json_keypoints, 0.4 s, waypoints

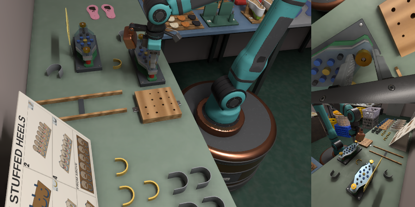R 390 -219 866, -1 0 -100, 74 67 0, 35. Camera 1024 349 1512, -53 -44 -72, -70 72 7
{"arm": {"points": [391.1, -218.7, 986.2, 370.0, -237.1, 866.3, 410.9, -200.1, 866.1]}}

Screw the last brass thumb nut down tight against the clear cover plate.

{"arm": {"points": [389.8, -218.9, 985.8, 394.4, -246.1, 865.9, 386.1, -191.7, 865.8]}}
